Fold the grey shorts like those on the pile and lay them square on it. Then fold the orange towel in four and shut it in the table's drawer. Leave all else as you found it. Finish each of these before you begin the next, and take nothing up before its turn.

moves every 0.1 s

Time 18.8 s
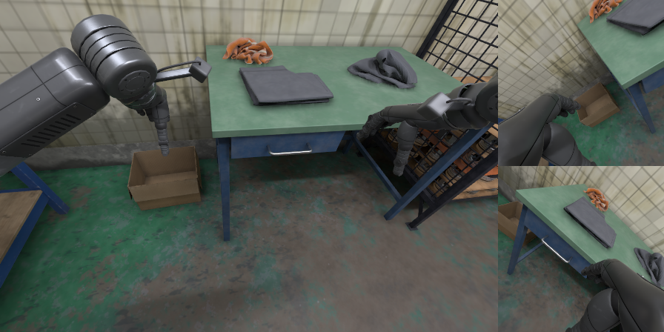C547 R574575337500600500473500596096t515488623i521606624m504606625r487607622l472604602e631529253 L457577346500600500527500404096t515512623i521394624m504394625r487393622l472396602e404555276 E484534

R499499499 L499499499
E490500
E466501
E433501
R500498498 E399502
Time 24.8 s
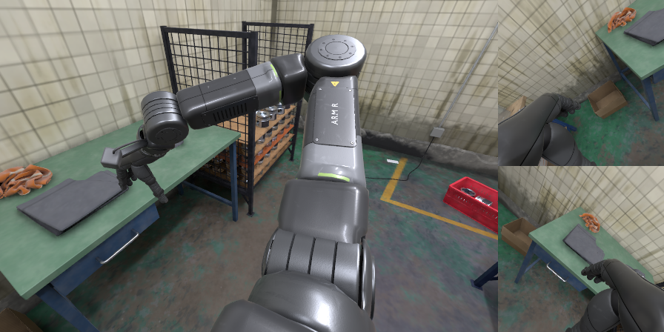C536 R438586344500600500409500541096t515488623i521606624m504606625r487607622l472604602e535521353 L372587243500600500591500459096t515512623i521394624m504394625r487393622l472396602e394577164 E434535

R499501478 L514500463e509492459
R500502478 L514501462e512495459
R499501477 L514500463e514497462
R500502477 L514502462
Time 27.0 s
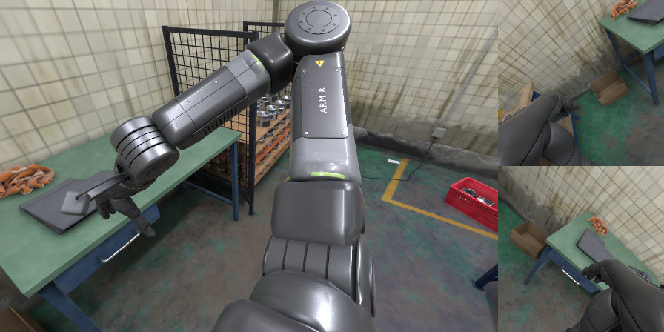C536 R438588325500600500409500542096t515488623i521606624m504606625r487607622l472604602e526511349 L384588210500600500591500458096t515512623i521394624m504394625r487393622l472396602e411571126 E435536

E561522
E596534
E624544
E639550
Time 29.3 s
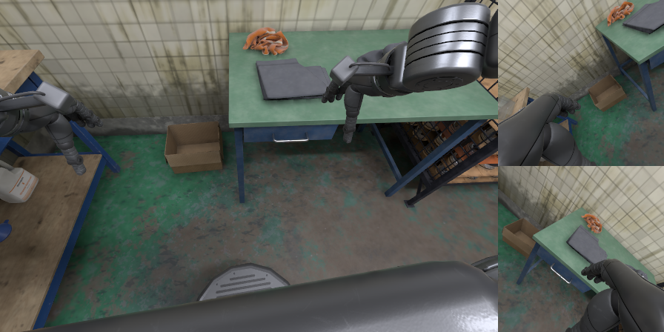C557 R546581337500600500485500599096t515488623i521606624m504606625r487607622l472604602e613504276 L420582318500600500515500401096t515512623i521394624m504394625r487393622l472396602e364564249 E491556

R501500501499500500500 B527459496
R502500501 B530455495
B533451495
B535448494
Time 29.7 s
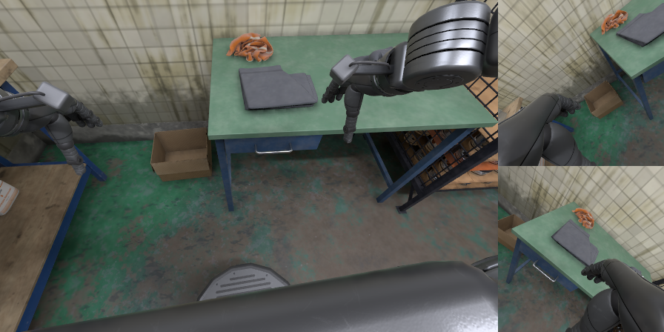C557 R546581337500600500485500599096t515488623i521606624m504606625r487607622l472604602e612504275 L420582318500600500515500401096t515512623i521394624m504394625r487393622l472396602e363564248 E491556

B537445494
B538443494
B540441494
B541439494
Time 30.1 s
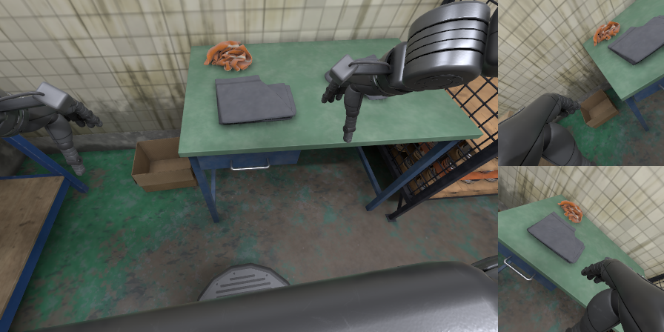C557 R546581337500600500485500599096t515488623i521606624m504606625r487607622l472604602e614504277 L420582318500600500515500401096t515512623i521394624m504394625r487393622l472396602e365564250 E491556

B543437494
B543437494
B543436493
B543436493
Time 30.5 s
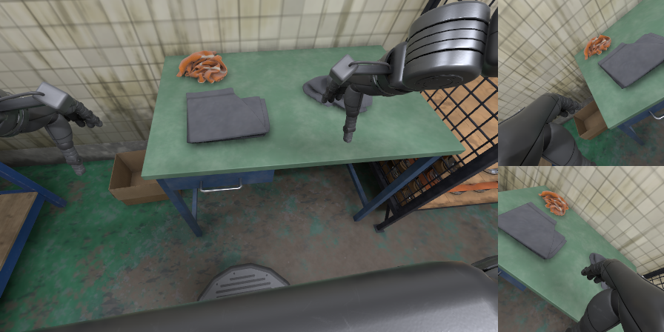C557 R546581337500600500485500599096t515488623i521606624m504606625r487607622l472604602e611504274 L420582318500600500515500401096t515512623i521394624m504394625r487393622l472396602e362564246 E491556

B542438493
B542438494
B540440494
B539442494
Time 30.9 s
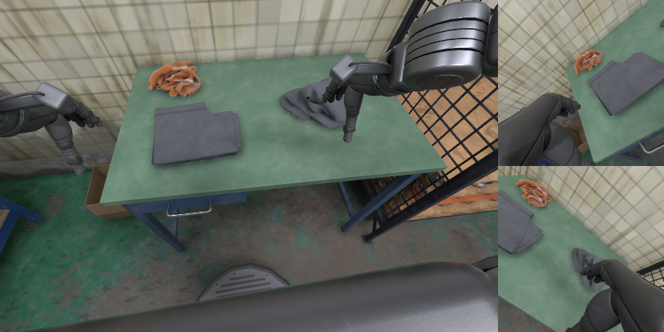C557 R546581337500600499485501599096t515488623i521606624m504606625r487607622l472604602e611504274 L420582318500600500515500401096t515512623i521394624m504394625r487393622l472396602e362564247 E491556

B537445494
B536446494
L499499499 B534449495
B531454495
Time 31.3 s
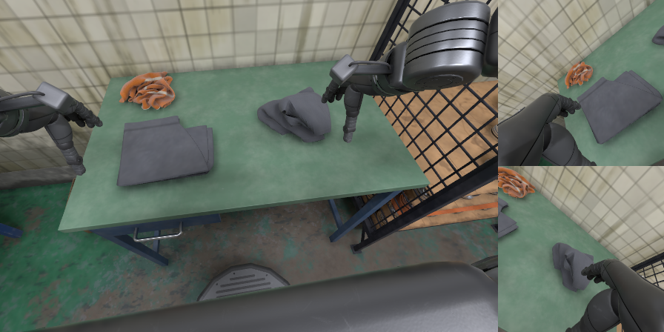C557 R546581337500600499485501599096t515488623i521606624m504606625r487607622l472604602e612504275 L420582318500600500515500401096t515512623i521394624m504394625r487393622l472396602e363564247 E491556

B529458496
B526462496
B523466497
B520471497
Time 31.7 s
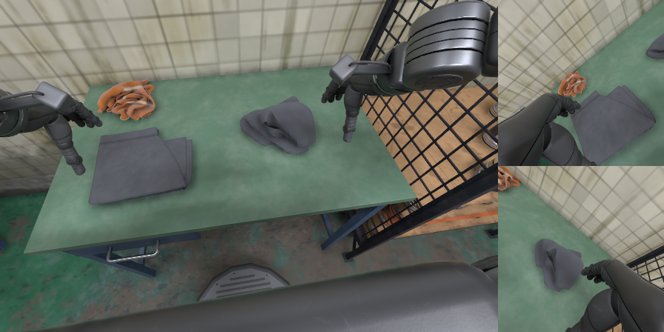C557 R546581337500600499485501599096t515488623i521606624m504606625r487607622l472604602e613504275 L420582318500600500515500401096t515512623i521394624m504394625r487393622l472396602e363564248 E491556

B516476497
B513481498
B509486499
B506492499
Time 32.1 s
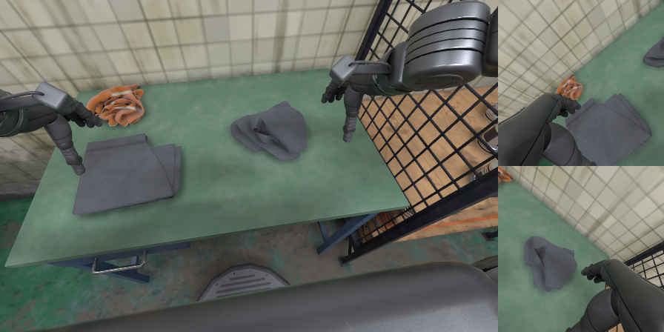C557 R546581337500600499485501599096t515488623i521606624m504606625r487607622l472604602e613504276 L420581318500600500515500401096t515512623i521394624m504394625r487393622l472396602e364564248 E491556

hold
hold
hold
hold
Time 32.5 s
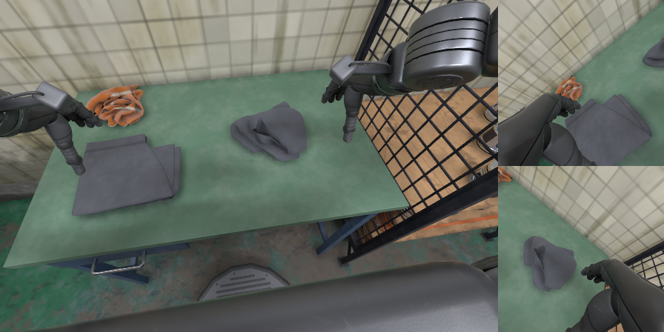C557 R546581337500600500485500599096t515488623i521606624m504606625r487607622l472604602e615504277 L420582318500600500515500401096t515512623i521394624m504394625r487393622l472396602e366564250 E491556

hold
hold
hold
hold
hold
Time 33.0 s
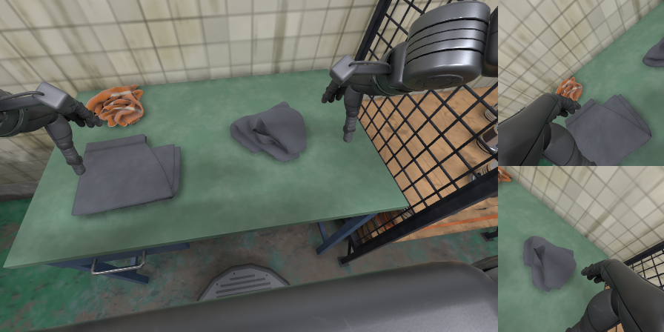C557 R546581337500600500485500599096t515488623i521606624m504606625r487607622l472604602e614504277 L420581318500600500515500401096t515512623i521394624m504394625r487393622l472396602e365564250 E491556

R500503505t500503501i500497501m500497500r500497500l500498501
R500507512t500508501i500492501m500491500r500491500l500494503
R501513520500501500500t500512501i500489501m500488500r500488500l500492504
R501517526500502500500t500511500i500488500m500488500r500488500
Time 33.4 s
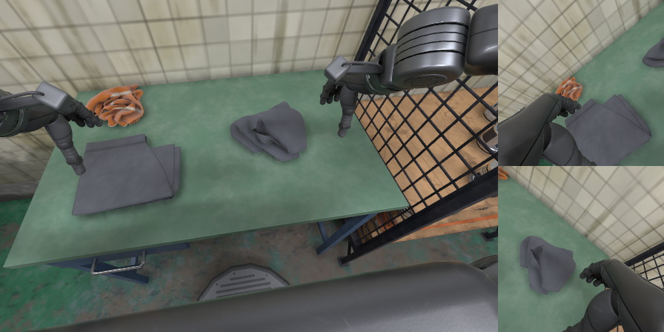C557 R546585343500600500486500599083t515498624i521596626m504596625r488597622l472598606e613504281 L420581318500600500515500401096t515512623i521394624m504394625r487393622l472396602e365564250 E491556

R501520528500502500500t500504501i500499500m500499500r500495500l501495502
R501520528t500517501i500492501m500495500r500495500l501495502
R501522527501502500500t500504500i500497500m500496500
R500523525t500512500i500493500m500495500
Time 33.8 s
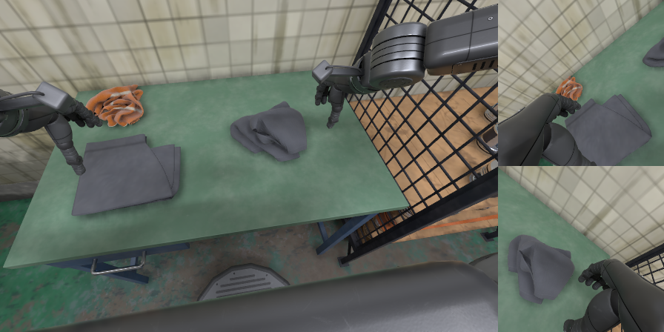C557 R546593352500600499488501599066t515509626i521589626m504591625r488591622l473593608e608506290 L420582318500600500515500401096t515512623i521394624m504394625r487393622l472396602e365564250 E491556

R500525523501502500500t501523497i500487500m500492500
R501527520500502500500t500499500i500501500m500499500
R501529518500502500500t500490499l500499501
R500530516i500508499m500503500
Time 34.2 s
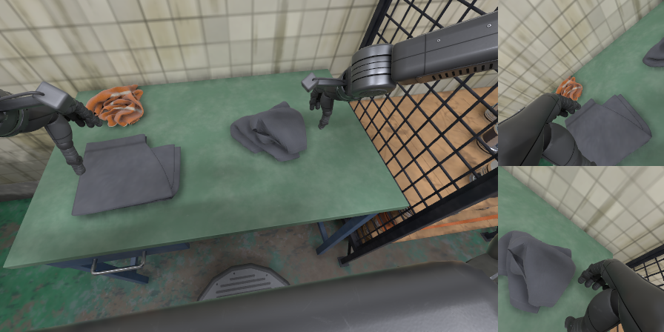C557 R546604361500600499490501600059t515513625i521586626m504588625r488590622l473592608e603512300 L420582318500600500515500401096t515512623i521394624m504394625r487393622l472396602e365564249 E491556

R499530514501502500500l500499500
R500532512
R500532510501502501500
R500532508t500499500l499503499
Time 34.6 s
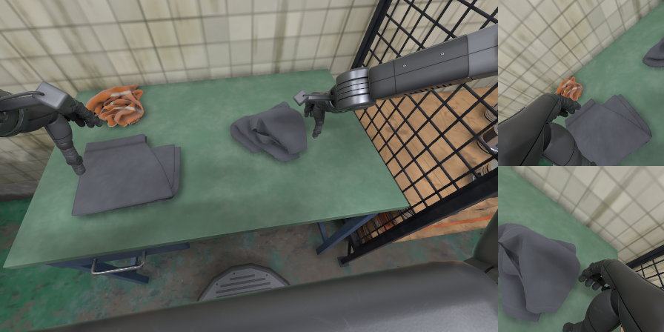C557 R546619367500600500493500600069t515505624i521589625m504589625r488590622l474588610e600520307 L420582318500600500515500401096t515512623i521394624m504394625r487393622l472396602e365564249 E491556

R500526504500501500500
R500518501500501500500
R501508500
hold
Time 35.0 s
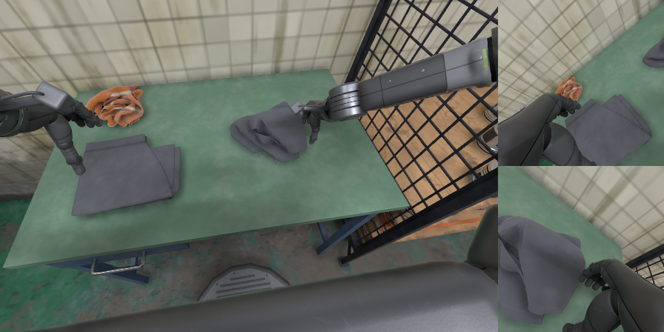C557 R546626368500600500494500600070t515504624i521589625m504589625r488590622l473589609e598526310 L420582318500600500515500401096t515512623i521394624m504394625r487393622l472396602e365564249 E491556

hold
R500499499
hold
R500502499500499500500
R500505500500497500500
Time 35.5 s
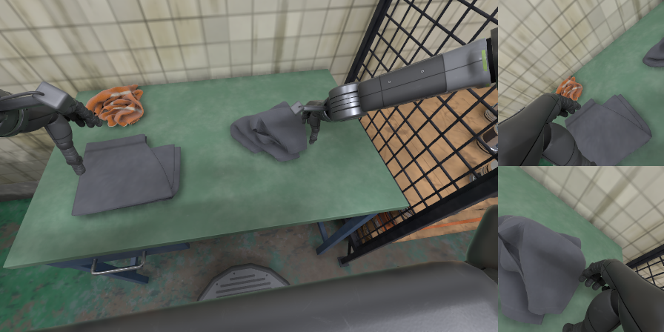C557 R546626368500600500493500600070t515504624i521589625m504589625r488590622l473589609e598527311 L420582318500600500515500401096t515512623i521394624m504394625r487393622l472396602e365564249 E491556

R499511500500495500500
R498516500501492500500e491503507
R497520501501491500500e482498511
R497521501500490500500e473494514
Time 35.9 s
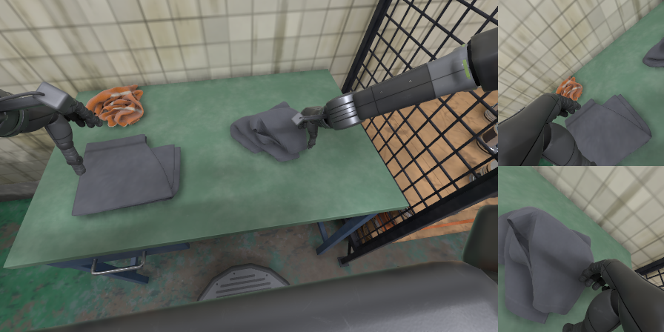C557 R545634369500600500482500598070t515504624i521589625m504589625r488590622l473589609e595528313 L420582318500600500515500401096t515512623i521394624m504394625r487393622l472396602e365564249 E491556

R497518500500491500500e473495513
R499510499500494500500e481495508
R500504499500497500500e491499504
Re498500501
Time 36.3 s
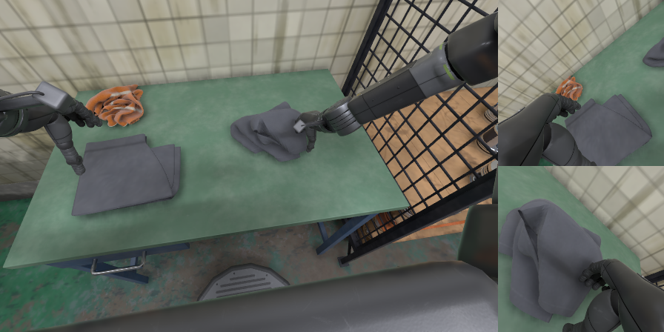C557 R544638369500600500475500597070t515504624i521590625m504589625r488590622l473589609e587526317 L420582318500600500515500401096t515512623i521394624m504394625r487393622l472396602e365564249 E491556

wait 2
Ri500499500
hold
R501500499
R501500498
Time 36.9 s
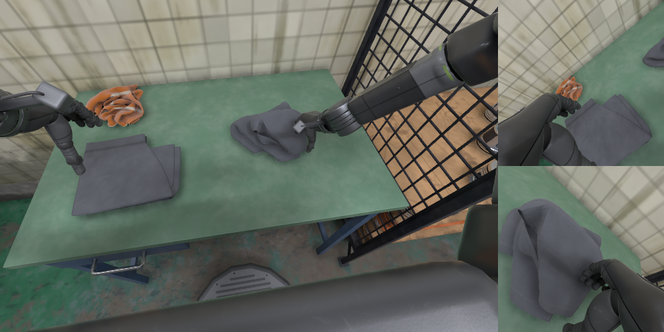C557 R544638369500600500475500597070t515504624i521589625m504589625r488590622l473589609e587526317 L420582318500600500515500401096t515512623i521394624m504394625r487393622l472396602e365564249 E491556

hold
hold
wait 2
R501492499500501500500i500500501
R502484498500502500500
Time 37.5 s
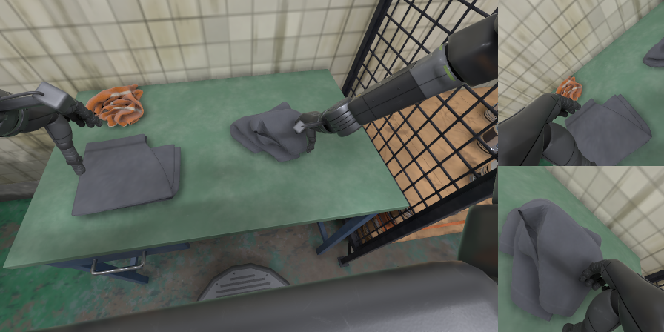C557 R545637368500600500475500597070t515504624i521589625m504589625r488590622l473589609e587525316 L420582318500600500515500401096t515512623i521394624m504394625r487393622l472396602e365564249 E491556

R503474496500503500500e507482490
R504467494500503500500e514480485
R506463490500503500500i500500499e519479480
R508464486500503500500e521481478
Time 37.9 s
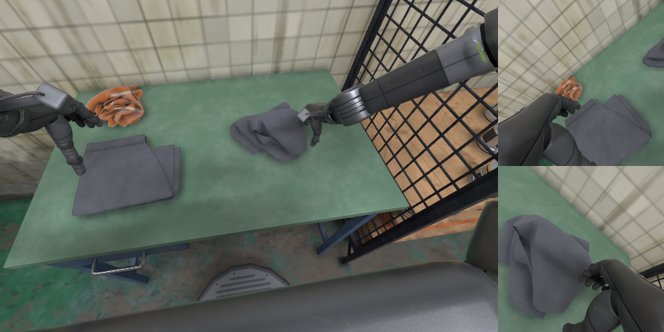C557 R546625366500600500479500598070t515504624i521589626m504589625r488590622l473589609e592518311 L420582318500600500515500401096t515512623i521394624m504394625r487393622l472396602e365564249 E491556

R511469481500503500500e525485475
R513474476500502500500
R515479471500502500500
R516481470
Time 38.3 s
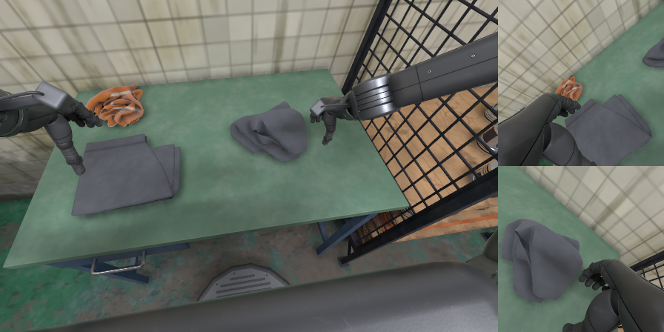C557 R551614357500600501483499598070t515504624i521589625m504589625r488590622l473589609e602512300 L420582318500600500515500401096t515512623i521394624m504394625r487393622l472396602e365564249 E491556

R516483469499501500500
R516484469499501500500
R516485469
R516486470500502500500
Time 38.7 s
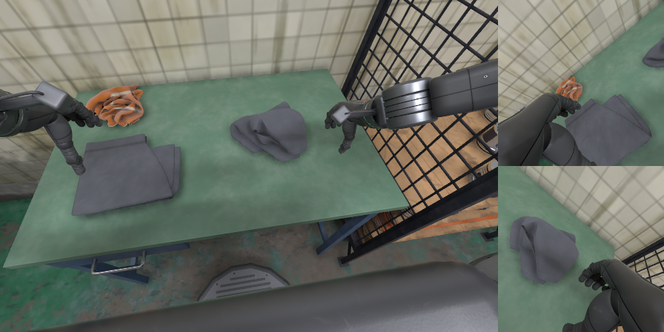C557 R557608345500600500484499599070t515504624i521589625m504589625r488590622l473589609e611508287 L420581318500600500515500401096t515512623i521394624m504394625r487393622l472396602e365564250 E491556

R512488476e511491473
R509492483
R504496491
hold
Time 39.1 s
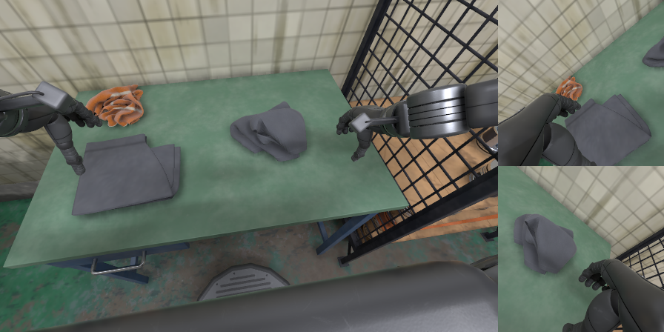C557 R561604337499600501485499599070t515504624i521589625m504589625r488590622l473589609e615506279 L420581318500600500515500401096t515512623i521394624m504394625r487393622l472396602e365564250 E491556

hold
hold
hold
R501499501
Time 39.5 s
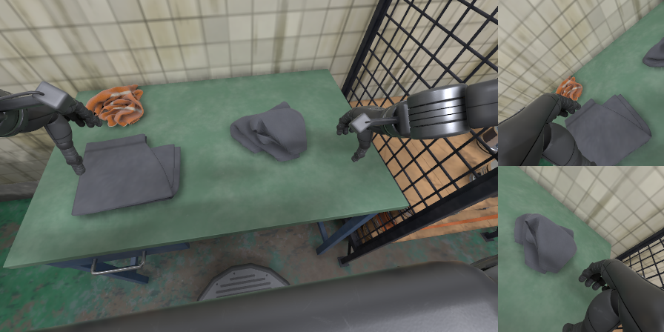C557 R561604337500600500485500599070t515504624i521589625m504589625r488590622l473589609e615506278 L420581318500600500515500401096t515512623i521394624m504394625r487393622l472396602e365564250 E491556

R503498502500501500500
R508496505502502499500e505504495
R513495509504503499500e511510491
R518494512505504499500e516515487
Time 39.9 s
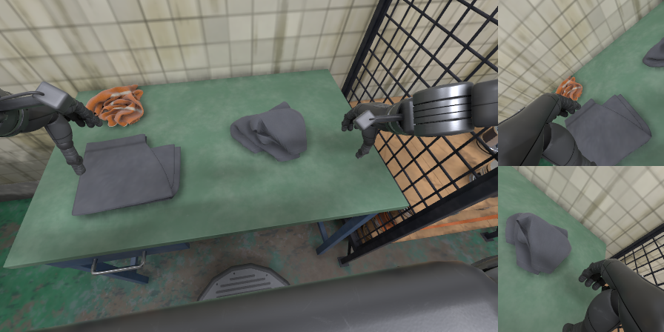C557 R565603340501600504489496599070t515504624i521589625m504589625r488590622l473589609e617507276 L420582318500600500515500401096t515512623i521394624m504394625r487393622l472396602e365564250 E491556

R523493515505505500500e518520484
R527494516506507499500e521525482
R529495516506508499500e522532481
R530498515506508499500e522538480
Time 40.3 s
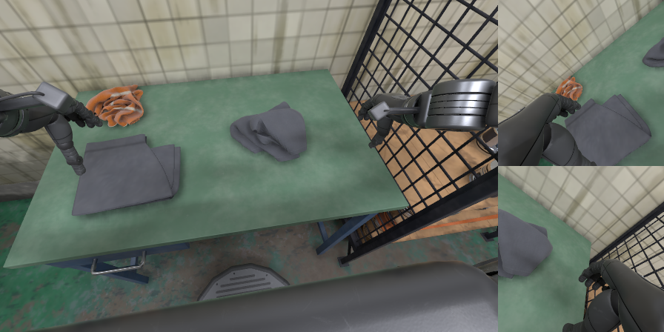C557 R574601346502599511497489599070t515504624i521589625m504589625r488590622l473589609e625517269 L420582318500600500515500401096t515512623i521394624m504394625r487393622l472396602e365564250 E491556

R530501515505508500500e521544481
R527506514503507500500e517550486
R522511513502506500500e513555490
R515516513500505501500e509560494
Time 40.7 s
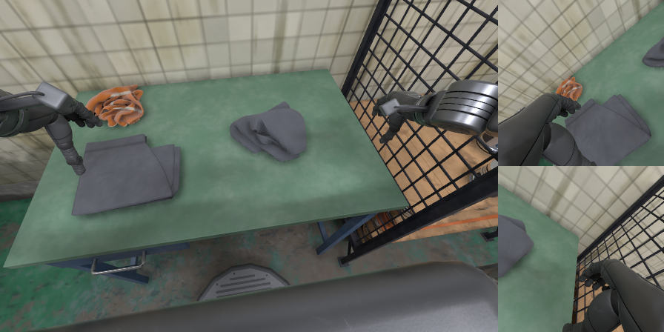C557 R585603352503599515507485599070t515504624i521589625m504589625r488590622l473589609e632536263 L420581318500600500515500401096t515512623i521394624m504394625r487393622l472396602e365564250 E491556

R506519513499503501500e503562500 Le500499500
R496521514497501501500e497562508
R486523514496498501500e491561513
R476521516496496502500e485557519
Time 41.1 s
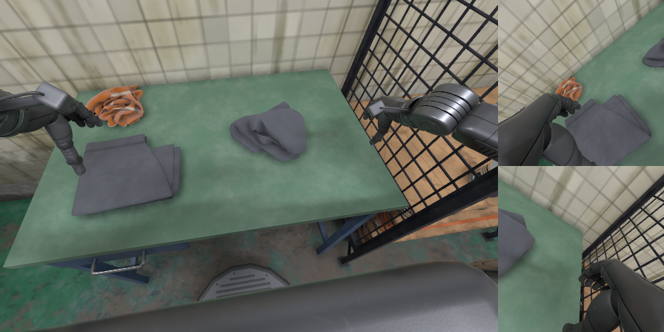C557 R585612357501599512508488599070t515504624i521589625m504589625r488590622l473589609e632561266 L420581318500600500515500401096t515512623i521394624m504394625r487393622l472396602e365564250 E491556

R469520515496494501500
R462516515496491501500
R456512515496489501500
R455507514496489500500
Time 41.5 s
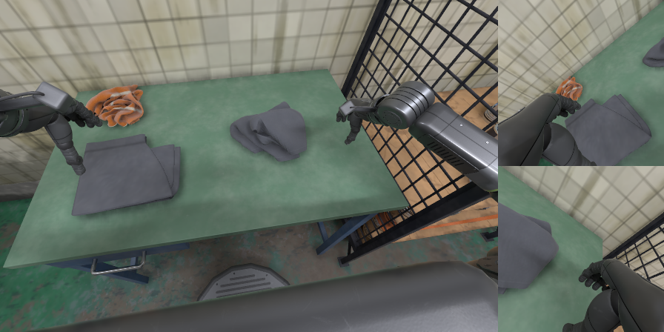C557 R568620364498600504495495600070t515504624i521589625m504589625r488590622l473589609e623580276 L420581318500600500515500401096t515512623i521394624m504394625r487393622l472396602e365564250 E491556

R455504512497489499500
R457501510498489499500e472522526
R461498507498490499500e474517523
R467497505499491499500e477512520
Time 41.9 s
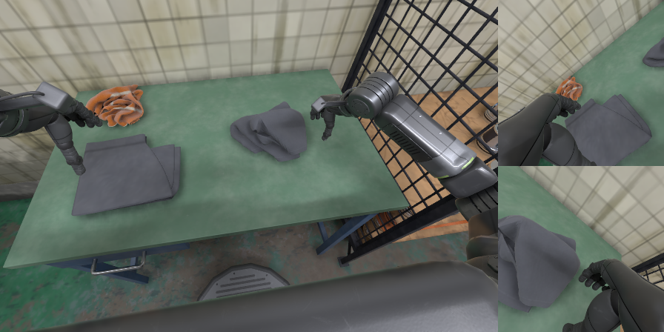C557 R553620367499600501482499598070t515504624i521589625m504589625r488590622l473589609e611590287 L420582318500600500515500401096t515512623i521394624m504394625r487393622l472396602e365564249 E491556

R474496504499492499500e483507515
R482497503
R490498501500497500500
hold
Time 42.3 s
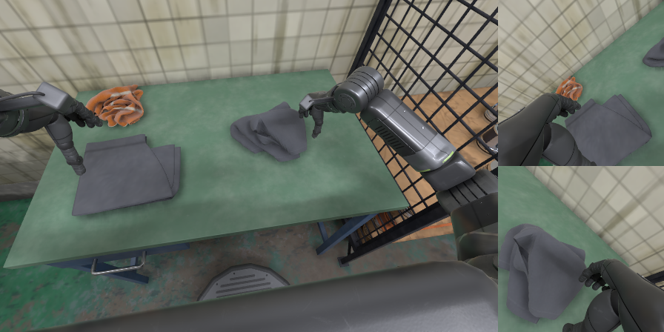C557 R544619368500600500473500596070t515504624i521589625m504589625r488590622l473589609e606592292 L420582318500600500515500401096t515512623i521394624m504394625r487393622l472396602e365564249 E491556

R500499499
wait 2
R501500500
R501504500
R501509500
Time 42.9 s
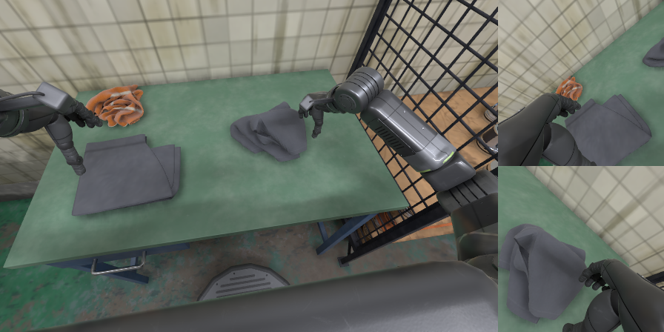C557 R544620368500600500473500596070t515504624i521589625m504589625r488590622l473589609e606592292 L420582318500600500515500401096t515512623i521394624m504394625r487393622l472396602e365564249 E491556

R500517499
R500522500
R500526500
R499526500
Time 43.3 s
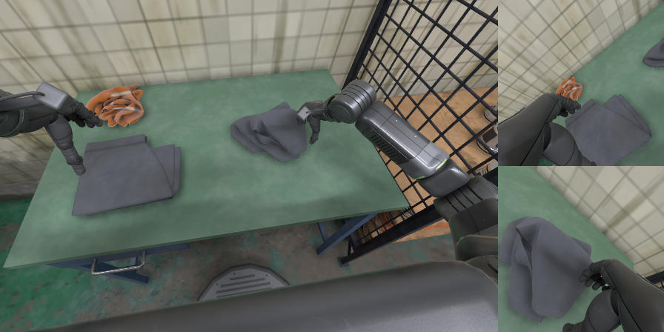C557 R544627369500600500474500596070t515504624i521589625m504589625r488590622l473589609e605595289 L420582318500600500515500401096t515512623i521394624m504394625r487393622l472396602e365564249 E491556

R499526500
R500524500
R501520500
R500514500
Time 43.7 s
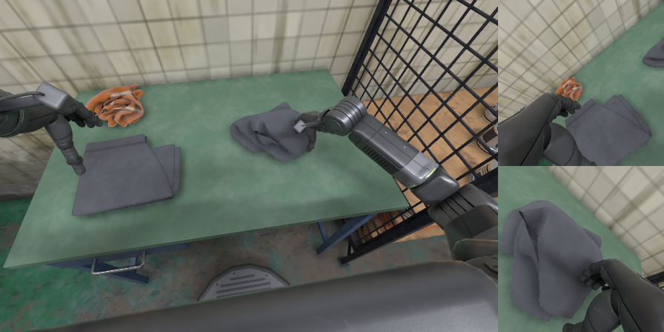C557 R544638369500600500473500596070t515504624i521589625m504589625r488590622l473589609e604598287 L420582318500600500515500401096t515512623i521394624m504394625r487393622l472396602e365564249 E491556

hold
R500502499
hold
hold
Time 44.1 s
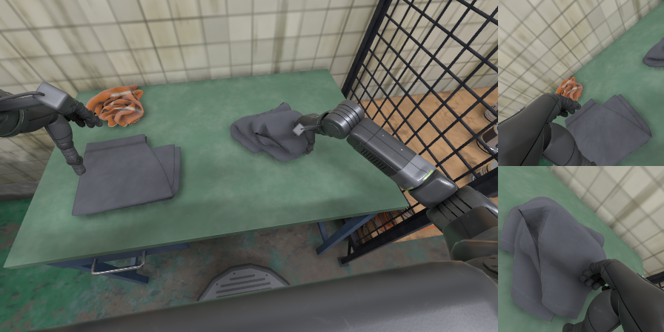C557 R544640369500600500474500596070t515504624i521590625m504589625r488590622l473589609e603599287 L420582318500600500515500401096t515512623i521394624m504394625r487393622l472396602e365564249 E491556

hold
Ri500499501
R500500500
R500502500
R500503500
R500504499
R501504499
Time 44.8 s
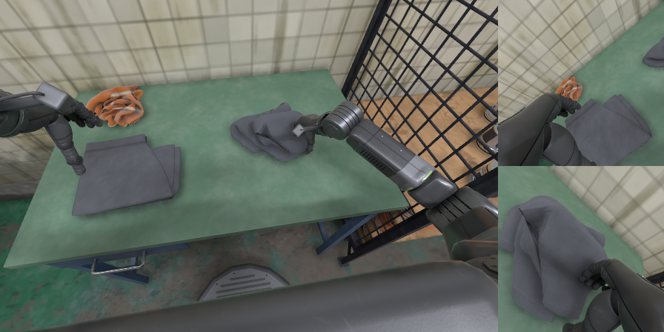C557 R544641369500600500473500596070t515504624i521589626m504589625r488590622l473589609e603599287 L420582318500600500515500401096t515512623i521394624m504394625r487393622l472396602e365564249 E491556

R501504500
R501504500i501500499
R500505500
R500505499
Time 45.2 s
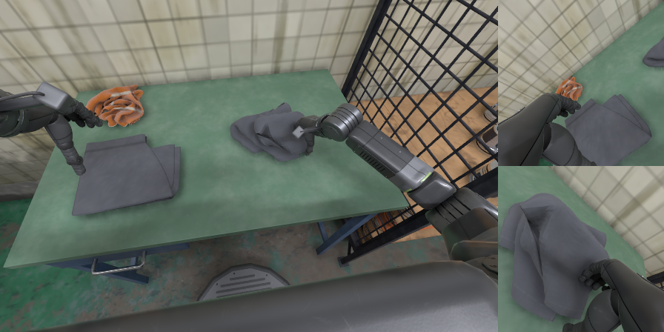C557 R544643369500600501474499596070t515504624i521589625m504589625r488590622l473589609e603600286 L420582318500600500515500401096t515512623i521394624m504394625r487393622l472396602e365564250 E491556

R500505499
R500506499
R500506500
R500500500500500500500
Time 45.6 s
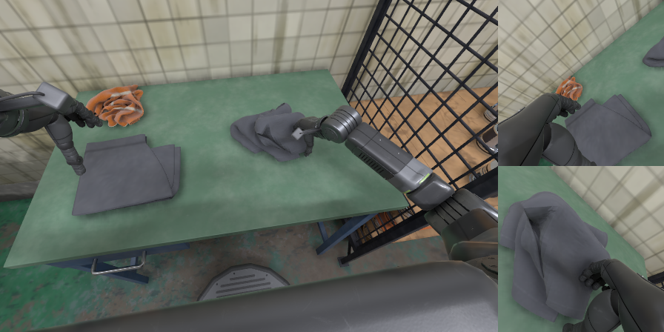C557 R544644369500600501474499596070t515504624i521589625m504589625r488590622l473589609e603600286 L420582318500600500515500401096t515512623i521394624m504394625r487393622l472396602e365564250 E491556

R501498499499500500500i500500501
R501500499
hold
hold
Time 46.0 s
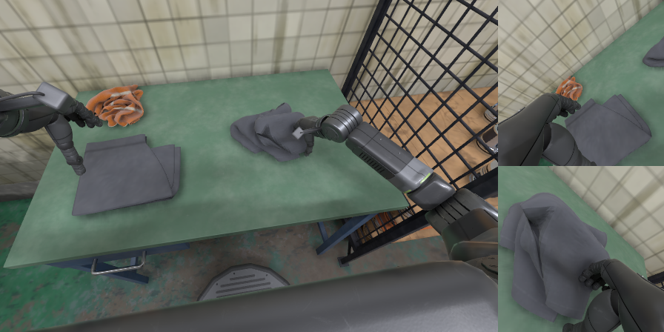C557 R544643369499600501474499596070t515504624i521589626m504589625r488590622l473589609e603600286 L420582318500600500515500401096t515512623i521394624m504394625r487393622l472396602e365564250 E491556

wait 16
Ri500500499
hold
hold
hold
R501501499500500499500i500499501
R501501499501500500500
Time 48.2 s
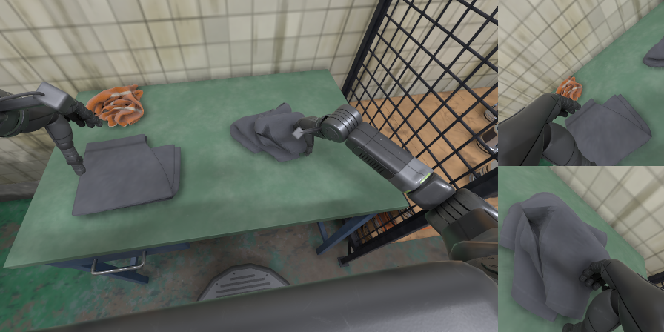C557 R544643369499600501474499596070t515504624i521590625m504589625r488590622l473589609e603600286 L420582318500600500515500401096t515512623i521394624m504394625r487393622l472396602e365564250 E491556

R501502498502500500500
R501502498502500500500
R500502499502500500500
R500502499503500501500
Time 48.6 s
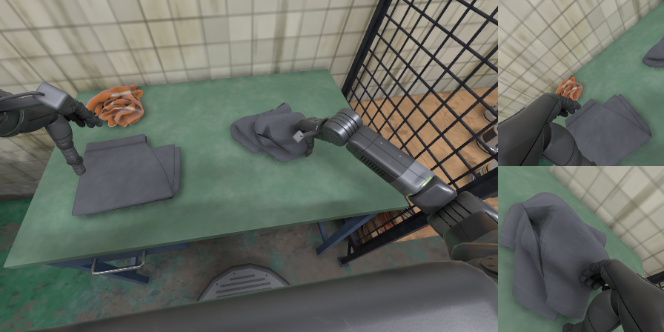C557 R544644369499600505474495596070t515504624i521590625m504589625r488590622l473589609e604600285 L420582318500600500515500401096t515512623i521394624m504394625r487393622l472396602e365564250 E491556

R500503499503500501500
R501503499502500500500
R501502499502500500500
R501502499502500500500
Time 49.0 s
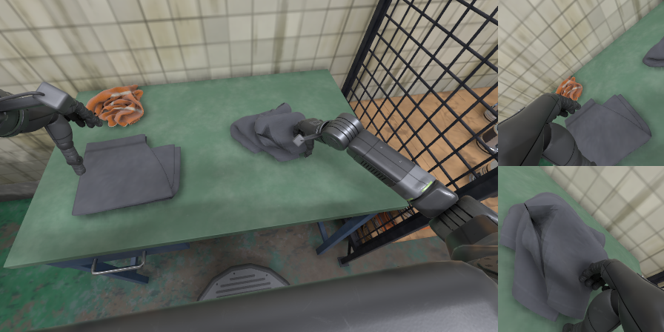C557 R544644369498600508474491596070t515504624i521589625m504589625r488590622l473589609e605601283 L420582318500600500515500401096t515512623i521394624m504394625r487393622l472396602e365564250 E491556

hold
hold
hold
Rt500503500i500497500m500498500r500498500l500499500
Rt500506500i500495500m500495500r500495500l500496500
